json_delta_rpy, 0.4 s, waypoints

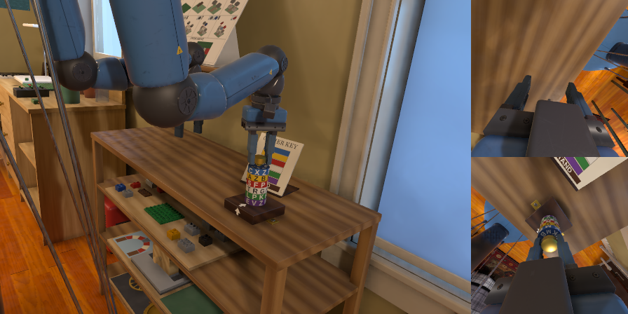R 470 -103 141, 0 0 -100, 89 -46 0, 31. L 469 214 132, 0 0 -100, -97 -25 0, 72. Base. Camera -98 -678 399, 62 72 -31, 77 -63 8

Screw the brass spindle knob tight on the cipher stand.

{"right": {"position": {"x": 1.4, "y": 1.4, "z": -0.4}, "rotation": {"roll": 0.1, "pitch": -0.1, "yaw": -51.7}, "grip": 0.01}, "left": {"position": {"x": 0.2, "y": 0.6, "z": -0.1}, "rotation": {"roll": 0.1, "pitch": 0.0, "yaw": -0.1}}, "base": {"forward": 0.2, "left": -0.1, "turn_left": 0.0}}
